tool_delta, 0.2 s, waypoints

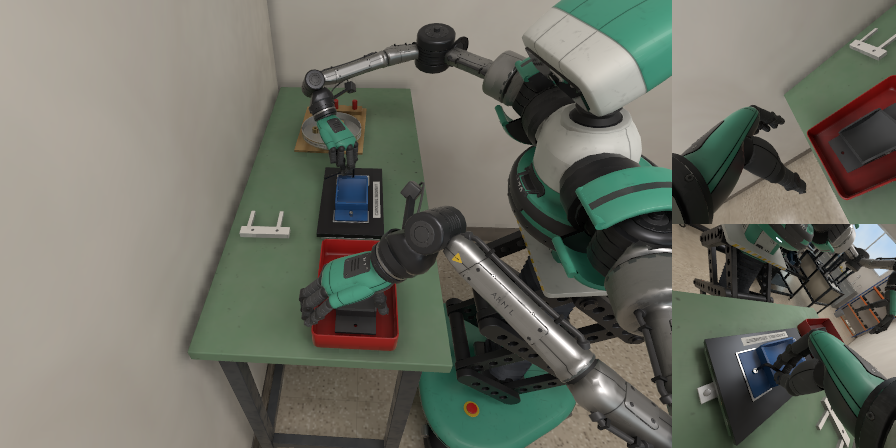R 12 617 819, 2 99 -12, 59 -10 -80, 0, tips 16 38 124, 24 53 126, 5 53 125, -10 43 56, -22 42 51. L 8 527 344, 0 100 0, 100 0 -8, 96, tips 15 10 124, 21 -102 125, 4 -104 125, -12 -104 121, -28 -102 104. Base. Camera 695, -1 71 71, 100 2 0

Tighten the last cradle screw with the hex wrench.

R500500496t502516494i498492497m500492496r500500499l500500501 L500500500t500501500i500499500m500501500r500500500l500498500 B500500500
